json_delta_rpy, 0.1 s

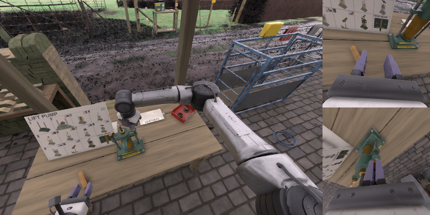R 564 -158 1018, 0 0 -100, -87 -50 0, 3. L 513 164 883, 76 -53 -37, -57 -82 0, 43. Base. Camera 219 -53 1515, 50 -45 -74, -66 -75 0

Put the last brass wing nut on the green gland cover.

{"right": {"position": {"x": 0.0, "y": 0.0, "z": -1.1}, "rotation": {"roll": 0.0, "pitch": 0.0, "yaw": -3.6}, "grip": 0.00}}
